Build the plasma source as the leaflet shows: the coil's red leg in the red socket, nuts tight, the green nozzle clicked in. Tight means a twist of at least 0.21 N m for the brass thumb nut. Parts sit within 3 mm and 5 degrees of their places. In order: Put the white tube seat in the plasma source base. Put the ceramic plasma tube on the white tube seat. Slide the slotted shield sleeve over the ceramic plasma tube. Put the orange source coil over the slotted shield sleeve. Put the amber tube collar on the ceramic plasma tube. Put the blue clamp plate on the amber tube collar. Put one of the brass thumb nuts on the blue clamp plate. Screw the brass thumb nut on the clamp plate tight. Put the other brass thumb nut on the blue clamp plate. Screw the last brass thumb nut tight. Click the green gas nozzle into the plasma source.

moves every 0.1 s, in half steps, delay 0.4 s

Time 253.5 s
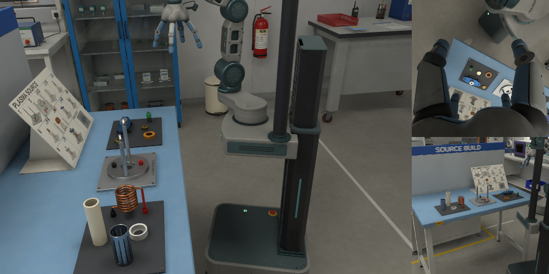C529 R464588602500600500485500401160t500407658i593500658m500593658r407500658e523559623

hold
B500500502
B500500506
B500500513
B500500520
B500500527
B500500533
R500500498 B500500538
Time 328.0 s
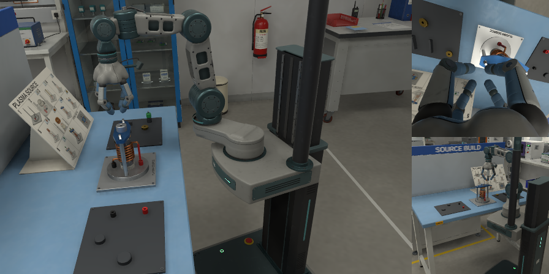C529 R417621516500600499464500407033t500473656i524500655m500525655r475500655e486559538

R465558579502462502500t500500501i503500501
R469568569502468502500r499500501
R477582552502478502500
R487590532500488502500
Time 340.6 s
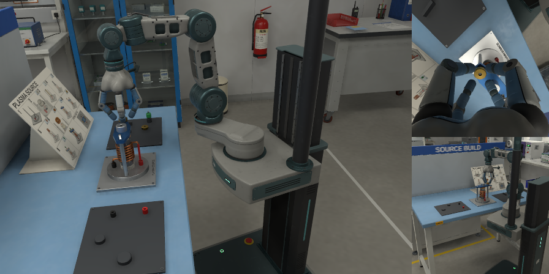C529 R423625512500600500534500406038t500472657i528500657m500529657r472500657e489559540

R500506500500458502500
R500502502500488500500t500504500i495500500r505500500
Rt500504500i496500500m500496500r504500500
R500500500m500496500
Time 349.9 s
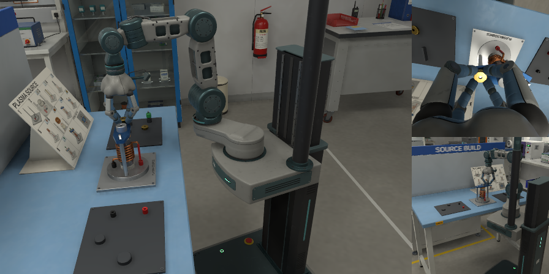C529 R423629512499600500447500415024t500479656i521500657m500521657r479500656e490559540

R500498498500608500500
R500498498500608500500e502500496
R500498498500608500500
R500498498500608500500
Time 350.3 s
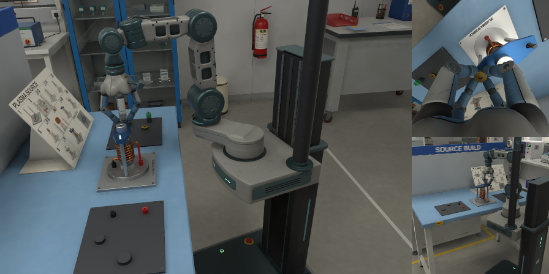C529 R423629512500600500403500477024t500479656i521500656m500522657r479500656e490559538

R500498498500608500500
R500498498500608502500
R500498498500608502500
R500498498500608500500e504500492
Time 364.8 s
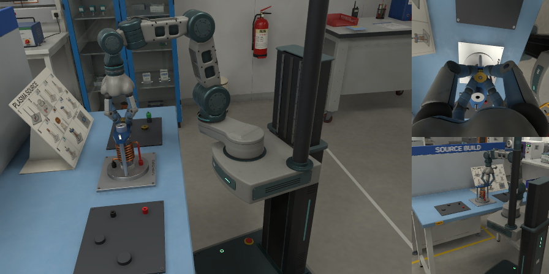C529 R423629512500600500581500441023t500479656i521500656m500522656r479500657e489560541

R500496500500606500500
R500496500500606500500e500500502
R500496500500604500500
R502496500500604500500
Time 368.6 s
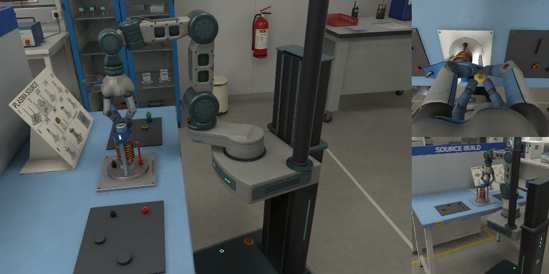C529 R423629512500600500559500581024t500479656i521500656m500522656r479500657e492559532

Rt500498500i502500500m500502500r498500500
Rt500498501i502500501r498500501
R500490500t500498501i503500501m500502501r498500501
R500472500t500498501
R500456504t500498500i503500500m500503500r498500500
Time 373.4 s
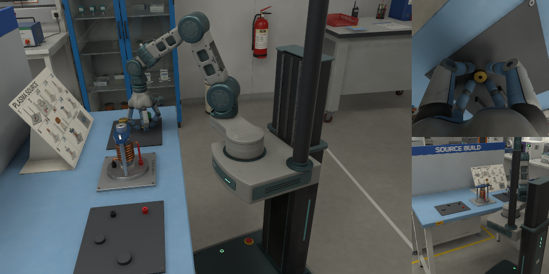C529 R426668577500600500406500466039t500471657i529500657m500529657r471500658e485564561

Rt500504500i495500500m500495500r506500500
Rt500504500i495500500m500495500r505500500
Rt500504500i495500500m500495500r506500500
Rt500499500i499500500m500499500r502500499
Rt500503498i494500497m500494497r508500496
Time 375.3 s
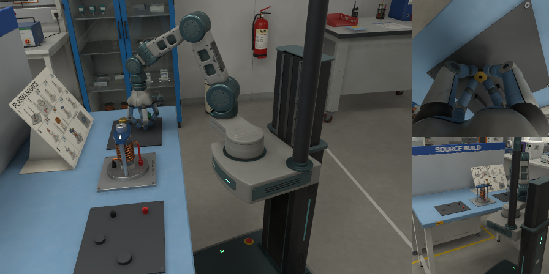C529 R426665576500600500406500465024t500479657i522500657m500522657r479500658e486564561

R501434418500448498500
R499434418500448500500
R501434418500448500500
R503434418500448498500
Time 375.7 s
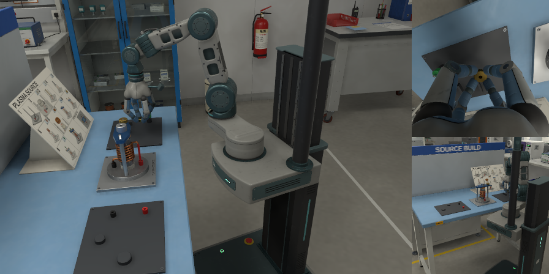C529 R426651563499600500421499438024t500479657i522500657m500522657r479500658e494560555

R501434418500448498500
R501434418500448498500
R501436416500450498500
R500442412498450500500
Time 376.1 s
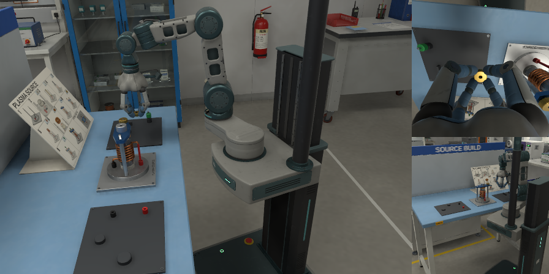C529 R426637546499600500450500413024t500479657i522500657m500521657r479500657e498559551

R500450408498448500500
R502460404500440500500
R500470400500434500500
R500484398500434500500
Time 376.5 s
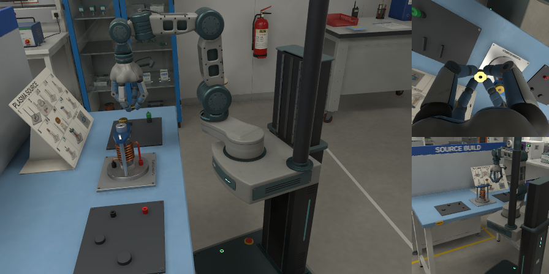C529 R427623528500600501485501401024t500479657i522500657m500521657r479500657e496559547

R502498398500436500500
R502510402500438498500
R502516412500442500500
R501522438498458500500e472510478
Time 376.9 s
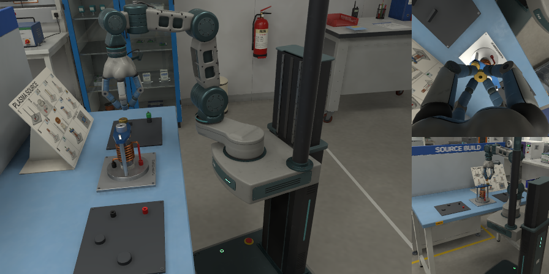C529 R427614508500600500528500404024t500479657i522500657m500521657r479500657e490559541

R501526466498474500500e478516496
R502520490e488512502
R500512498498498500500e500502502
Re504498502
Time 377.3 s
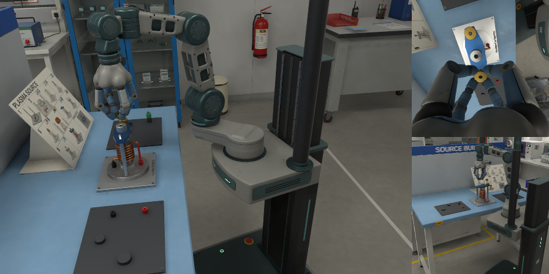C529 R427614488500600501567500426024t500479657i522500657m500522657r479500657e483560531

hold
hold
hold
R500514500e492514504
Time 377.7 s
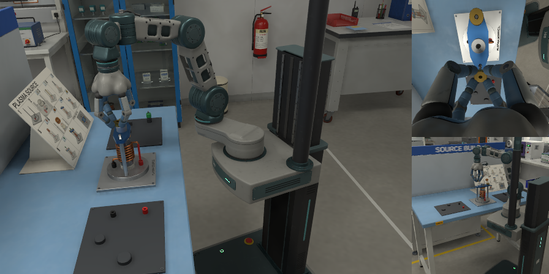C529 R427618483500600500576500435024t500479657i522500657m500522657r479500657e480562530

R500528502
R500532504
R500528500
R502524498
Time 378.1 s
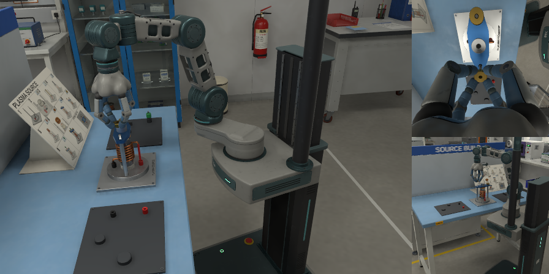C529 R427618483500600500576500434024t500479657i522500657m500522657r479500657e480562531

R500520500
R500518502
R500516500
R502510500
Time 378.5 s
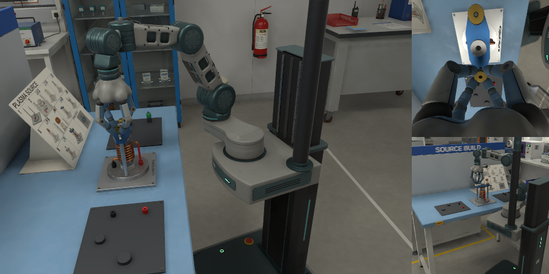C529 R427623483500600500575500434024t500479657i522500657m500522657r479500657e478567531

hold
R500502500
hold
hold
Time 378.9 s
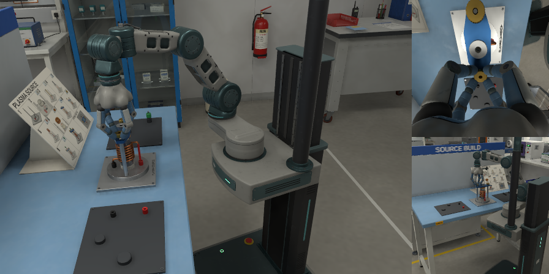C529 R427627483500600500575500434024t500479657i522500657m500522657r479500657e478571531

R500502500500542500500t500507497i486500493m501487493r514500493
R500502500500586500500t500506497i487500494m501488494r513500494
R500502500500606500500t500505498i488500495m501489495
R500502500500608500500r512500495
R500502502500608500500i488500494r512500494
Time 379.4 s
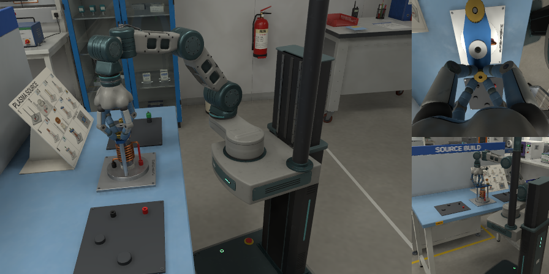C529 R427628483500600500574500432024t500479657i522500657m500521657r479500658e478572531

R500502502500608500500e512498482
R500502502500608500500
R500502502500608500500
R500502502500608500500
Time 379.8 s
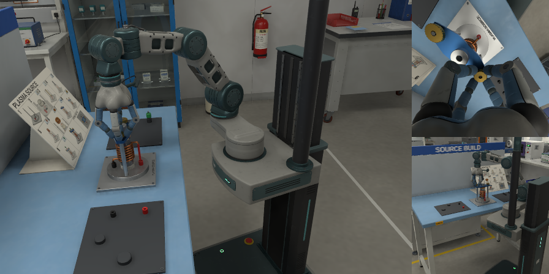C529 R427628483500600500508500400024t500478657i522500657m500522657r479500658e481571530

R500502502500608500500
R500502500502606500500
R500502502502606500500
R500502502500606500500
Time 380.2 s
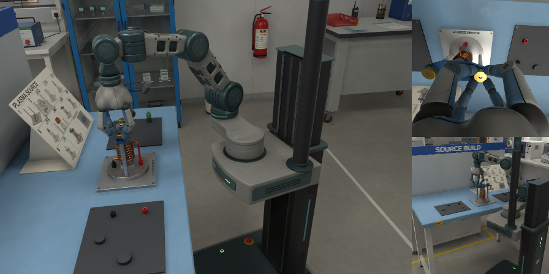C529 R427628483500600499436500424024t500479657i522500657m500522657r479500657e482572527

R500502502500606500500
R500502500500606500500t500506497i487500494m501488494
R500502500502606500500
R500502500502606500500i486500494m501488494r513500494
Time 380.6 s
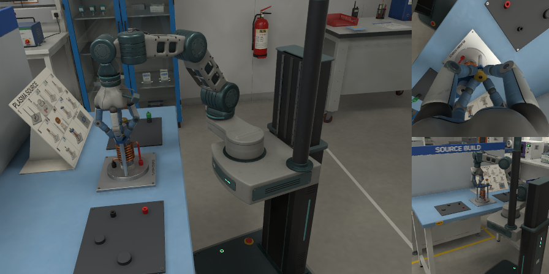C529 R427628483500600500400500491024t500478657i522500657m500522657r479500657e481572524

R500502500500606500500t500507497i485500493m501487494r514500494e496496492
R500500500500604500500t500508497i484500493m501486494r515500493e500500498
R502500500500604500500i484500492m501485493r516500492e502500500
R500502500500606500500m501485493e502500502
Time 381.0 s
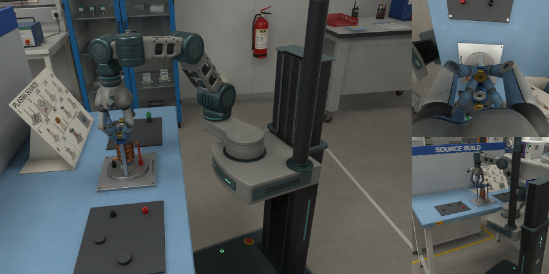C529 R427628483500600500423500564024t500478656i522500657m500521657r479500657e479572520

R500500500500606500500m501486493r515500493e500500500
R500500500500606500500i485500493m501486494e500502500
R500502500500606500500e502500502
R500502500500606500500e500500500
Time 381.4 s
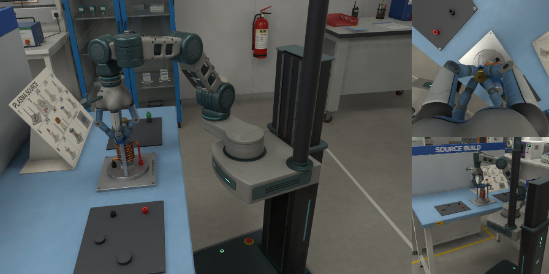C529 R427628483500600500489500599024t500479657i522500657m500521657r479500657e478572519

R500502500500600500500t500505497i489500495m501490495r511500495e500500500
R500500500500564500500t500502499i496500498m500497498r504500498
R500498500500524500500t500499500i501500500m500501500r499500500
Rt500497500i503500500m500503500r497500500
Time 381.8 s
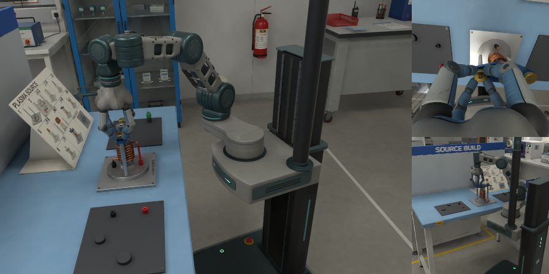C529 R427628483500600500562500579024t500479657i522500657m500521657r479500657e478572519

Rt500495500i505500500m500504500r496500500
hold
Rm500503500r496500500
Rt500499501m500502500
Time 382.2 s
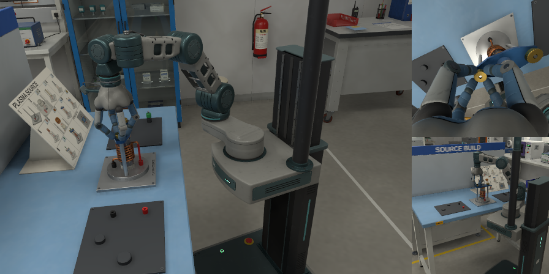C529 R427628483500600500587500550027t500477657i523500657m500523657r477500658e478572519

R500498500500476500500t500499501i501500500m500502500
R500492500500434500500
R500488500500404500500
R500486500500394500500
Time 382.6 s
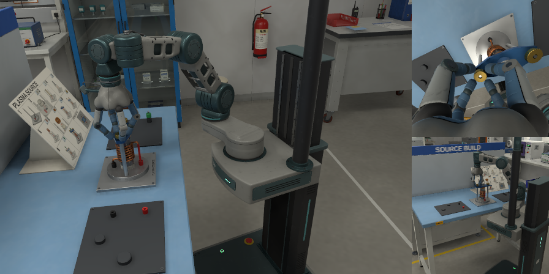C529 R427628483500600500586500550035t500473657i527500657m500527657r473500658e478572519

R500490500500392500500
R500494500500392500500
R500498500498394500500
R498498500498394500500
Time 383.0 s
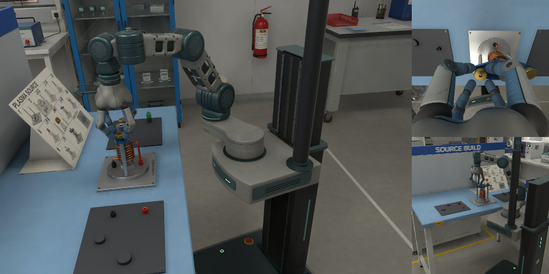C529 R427626483500600500552500586037t500472658i528500657m500528657r472500658e479570521

R500498502498392498500
R498498502500392498500
R498498500500394500500
R500496498498394500500
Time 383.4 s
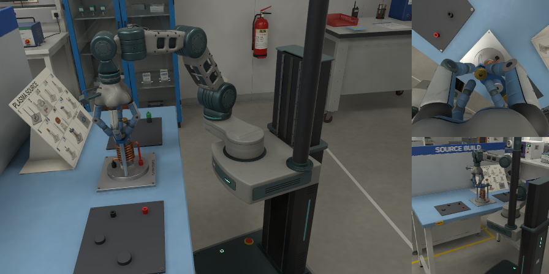C529 R427626483500600500476499597037t500472658i528500657m500528657r472500658e481569525

R500496498498394500500
R500498502500392500500
R498498500500392500500e488508508
R498498500500394500500
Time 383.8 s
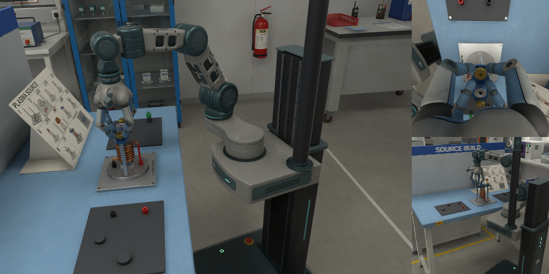C529 R427626483500600501414499551037t500472658i528500657m500528657r472500658e482568528

R500502502500394500500
R500504500500392498500
R500502498500392498500
R500502500500394500500
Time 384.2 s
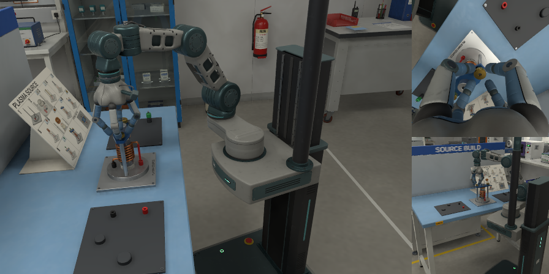C529 R427625483500600500403500475037t500472658i528500657m500528657r472500658e481569530

R502502502500394500500
R502502502500392500500
R500500498500392498500
R500500498502394498500
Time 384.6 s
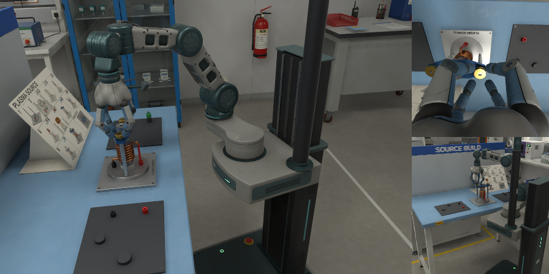C529 R427625483500600500450500414037t500472658i528500657m500528657r472500658e478569531

R500504500502394500500
R500508500500392500500
R500510502500392500500
R498512500500394498500e488510496
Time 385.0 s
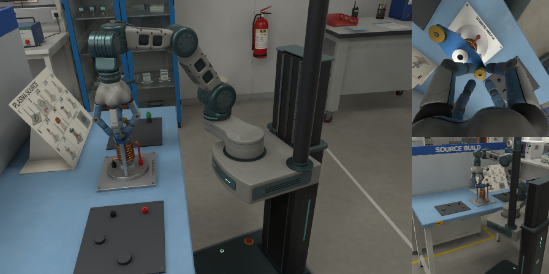C529 R427625483500600500526500403037t500472658i528500657m500528657r472500658e474569531

R498512500500418498500t500505500i496500500m500496500r505500500e496506500
R502506500500458500500e500504500
Rt500505500i496500500r505500500
R500500500t500503500i496500500m500496500r504500500
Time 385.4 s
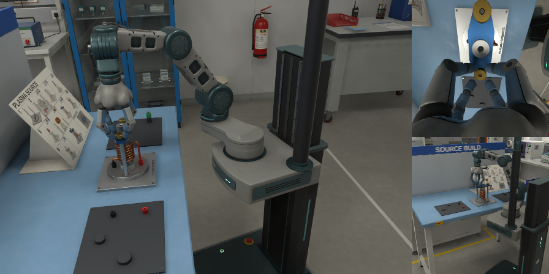C529 R427627483499600500587500450037t500472658i528500657m500528657r472500658e469570529

Rt500502499i499500499m500499499r502500499
Rt500506497i492500497m500493497r508500496
Rt500509495i487500494m500488494r514500493
R500500500500508500500i487500494m500488494r514500493
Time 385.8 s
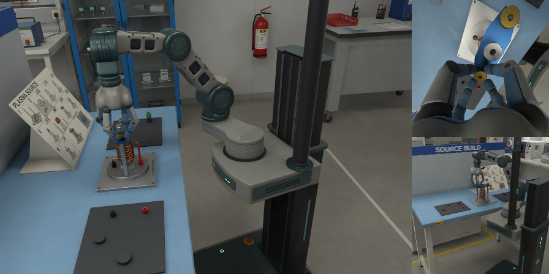C529 R427628483500600500597500476029t500477658i524500657m500525657r477500658e469572529

R500498500500544500500t500507497i489500495m500490496r512500495
R500498500500582500500m500490496
R500498500500604500500t500508497i488500494m500488495r513500494
R502498500500608500500t500509496i486500493m500486494r515500493
R502498500500608502500t500511495i484500492m500485493r517500491
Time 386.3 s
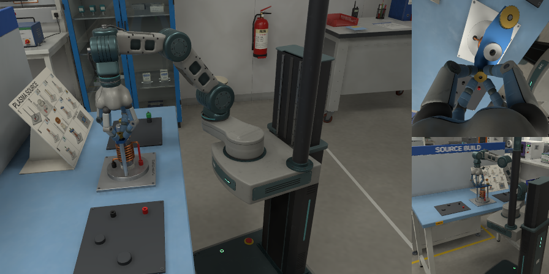C529 R427628483500600500597500474024t500479656i522500656m500522656r479500657e469572529

R502498500500608502500r518500491
R502498500500608500500r517500491
R500498500500608500500t500510495
R502498500500608500500
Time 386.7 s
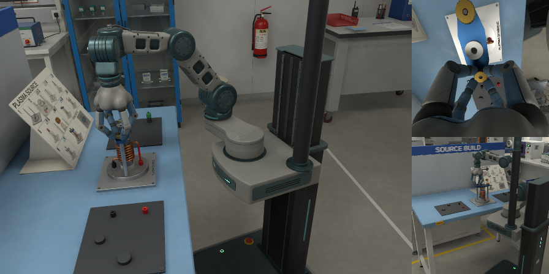C529 R427628483500600500559500419024t500479657i522500656m500522656r479500657e472571530

R502498500500608502500
R502498500500606502500
R502498498500606500500
R500498498500606500500e516486494
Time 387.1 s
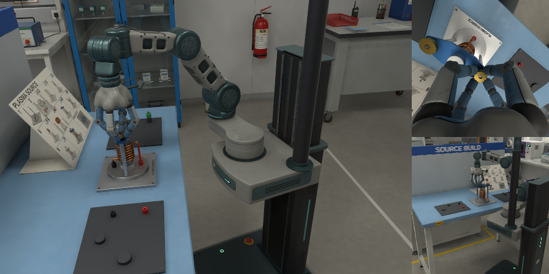C529 R427628483500600500484500401024t500479656i522500656m500522656r479500657e476572531

R500498498500608500500
R502498498500608502500
R500498498500606500500
R500498498500606500500
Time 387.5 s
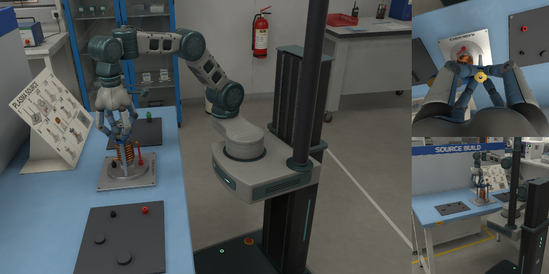C529 R427628483500600500419500442024t500479656i522500656m500522656r479500657e480572531

R500498498500608502500
R500498498500608502500
R500498500500608502500
R500498498500606500500
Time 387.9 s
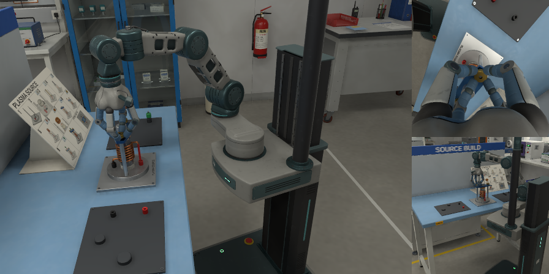C529 R427628483500600500401500516024t500479656i522500656m500521656r479500657e482572528

R500498498500606500500
R500498500500608500500
R500498500502608500500
R500498500502608500500
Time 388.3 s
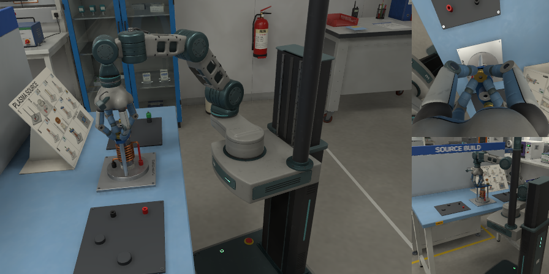C529 R427628483500600500442500582024t500479656i522500656m500522656r479500656e482572525

R500498500502606500500
R500498500502606502500e490496486
R500498500502600500500t500508497i488500494m500488494r513500494e494498494
R500498500500564500500t500502499i496500498m500496498r505500498
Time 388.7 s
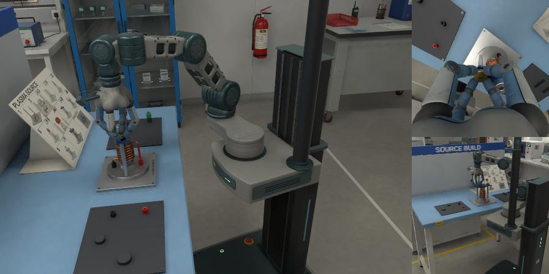C529 R427628483500600499517500599024t500479656i522500656m500522656r479500656e480572522

R500496500500524500500t500499500i501500500m500501500r499500500
Rt500497500i503500500m500503500r497500500
Rt500497500i503500500m500503500r496500500
hold
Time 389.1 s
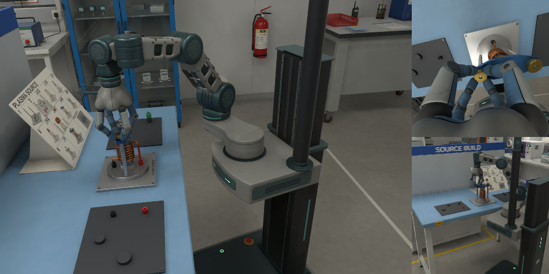C529 R427628483500600500581500559024t500479656i522500656m500522656r479500657e478572519

Rt500497500i502500500r497500500
Ri502500500m500502500r497500500
R500498500500476500500t500498501i502500501m500502501
R500492500500436500500t500498501i502500501m500502501
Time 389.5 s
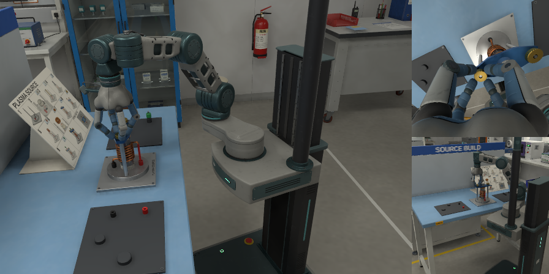C529 R427628483500600500587500550030t500476657i525500657m500525656r476500657e478572519

R500488500500404500500m500502501
R500486502500394500500
R500490502500392500500
R500494500500392500500
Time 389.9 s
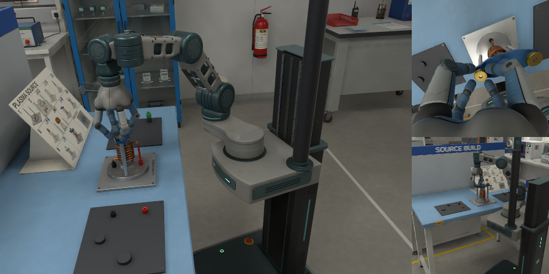C529 R427627483500600500580500561035t500473657i527500657m500527657r472500657e478571519

R500496500498392500500
R500498500498392498500
R500498500500394500500
R498498500500394500500
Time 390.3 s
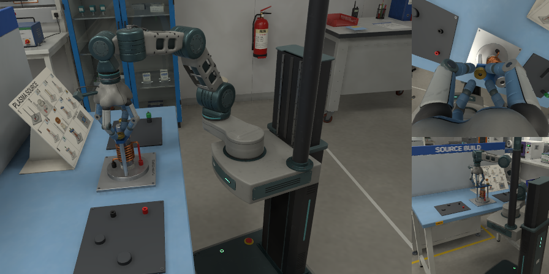C529 R427625483500600501515499599037t500472658i528500657m500528657r472500657e480569523

R500498498498394498500
R500498502498394498500e496504520
R500498502498392500500
R498496498500392500500e492512508
